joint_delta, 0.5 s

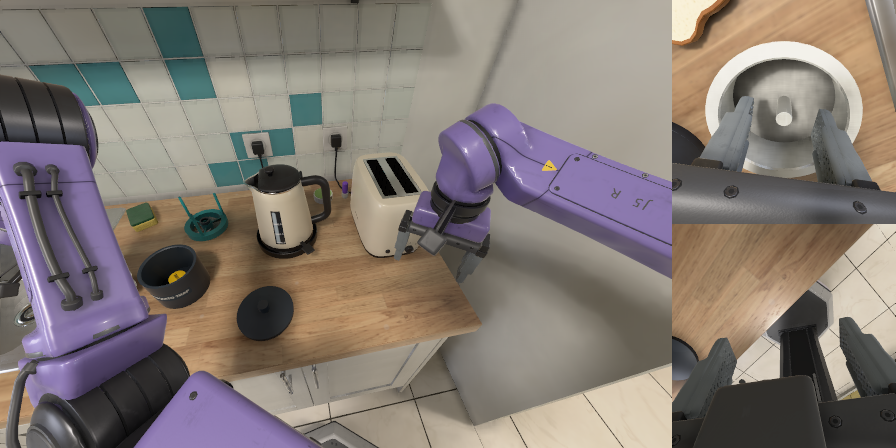R joints 113 20 92 96 72 120 -143, 423 2 1134, 0 0 -100, 0 -100 0, 94. L joints 147 30 -77 103 51 -55 -92, 157 674 956, 0 0 -100, 4 100 0, 52. Torso joints 764. Base. Camera 123 36 1482, 63 31 -71, 44 -90 0

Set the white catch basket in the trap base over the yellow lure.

L493521517499498530488500 B500500500
